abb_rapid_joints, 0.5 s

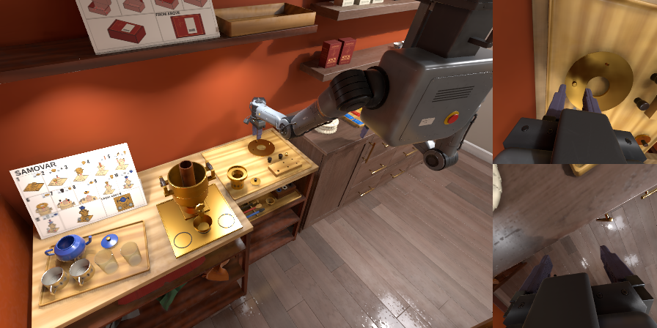R joints -15 6 -5 120 25 -96 -15, 367 -270 907, 16 -1 -99, -7 -100 0, 94. L joints 34 9 8 50 -31 -83 -56, 597 336 848, 0 -1 -100, -97 -25 0, 34. Torso joints 543. Base. Camera -565 763 1732, 71 -22 -67, -28 -96 3
T_ROB_R: MoveAbsJ [-14.9,5.6,-4.8,120.0,25.4,-96.2,-14.8], vmax, fine, tool0;
T_ROB_R: g_MoveTo 94.0;
T_ROB_L: MoveAbsJ [33.7,9.1,7.8,49.6,-31.1,-83.3,-56.4], vmax, fine, tool0;
T_ROB_L: g_MoveTo 34.4;
Set_torso [543.3];
Set_base [0.0,0.0,0.0];

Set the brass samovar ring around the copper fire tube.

T_ROB_L: MoveAbsJ [36.3,10.4,3.1,39.3,-27.0,-74.8,-58.4], vmax, fine, tool0;
Set_base [0.0,-0.1,0.0];
